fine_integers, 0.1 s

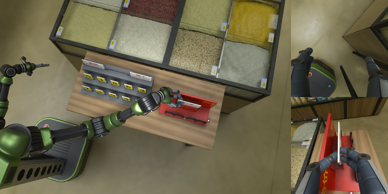R 502 -858 969, 9 -76 -64, -100 -7 -5, 0, tips 0 -8 144, 12 7 146, -12 6 146. L 530 159 661, 28 -1 -96, 59 -78 18, 126, tips 0 75 145, 12 -74 147, -12 -74 147. Base. Camera 191 -761 2210, 22 8 -97, 27 -96 -1
50189,-85839,96927,17646,-16878,8740,0,0,-825,14431,1152,667,14577,-1151,641,14574,53043,15891,66097,28503,9894,3999,12610,0,7519,14543,1151,-7410,14652,-1152,-7410,14652,0,0,0

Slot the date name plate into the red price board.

50159,-85889,96292,18294,-16741,9572,20,0,1624,12996,1151,-1517,13393,-1152,-1377,13434,53057,15893,66089,28498,9895,4000,12610,0,7520,14542,1152,-7410,14652,-1151,-7410,14652,4,4,2
